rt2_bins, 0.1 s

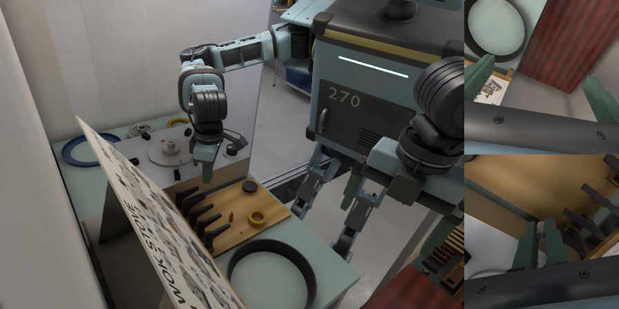R 485 -216 916, 0 1 -100, 85 53 0, 10. L 520 192 1099, 0 0 -100, 0 100 0, 110. Base. Camera 912 192 1426, -64 -50 -59, -66 75 8

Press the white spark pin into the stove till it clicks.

0 126 107 134 128 128 128 255 128 128 128 128 128 128 0 128 128 128
